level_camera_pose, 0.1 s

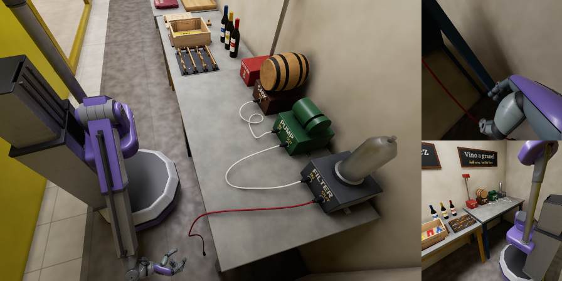R -148 1157 104, 64 31 71, 74 0 -67, 49, tips 15 16 122, 24 80 123, 7 80 123, -9 31 78, -18 32 70. Base. Camera 1522, 1 80 59, 100 -1 0
R463789276564531571574500433049t500500500i500500500m500500500r500500500l500500500 B500500500

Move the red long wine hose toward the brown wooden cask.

R463795276564531571574500433049r500500499
